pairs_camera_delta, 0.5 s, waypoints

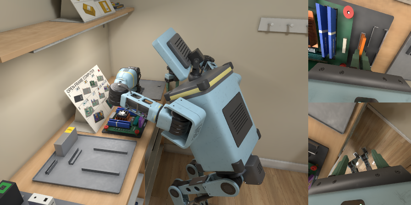R 130 -96 1532, -2 87 50, 84 -26 48, 70. L -133 -9 1447, -1 87 50, 21 -48 85, 6. Base. Camera 786, 2 -87 -50

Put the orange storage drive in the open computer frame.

R: position x=+0 y=+0 z=+0 rotation rx=+0.2 ry=+0.4 rz=+0.2 | L: position x=+0 y=+3 z=+2 rotation rx=-0.3 ry=+0.0 rz=+0.5 grip=-6 | base forward=+0 left=+0 turn_left=+0.0
